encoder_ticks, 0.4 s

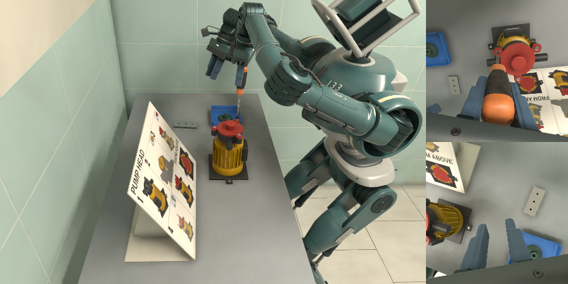R joints 107 78 -81 125 -84 87 29, 404 -288 278, 39 15 -91, 35 -94 -1, 24. L joints 115 -5 -77 83 -71 100 -117, 345 -118 335, 7 -5 -100, 49 87 -1, 29. Torso joints 323. Base. Camera 644 824 808, -18 -78 -59, -98 20 3
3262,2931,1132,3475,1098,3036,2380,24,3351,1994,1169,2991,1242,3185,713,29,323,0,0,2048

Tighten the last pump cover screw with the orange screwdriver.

3261,2932,1131,3474,1097,3035,2380,24,3302,1997,1204,2993,1220,3198,251,0,323,0,0,2048
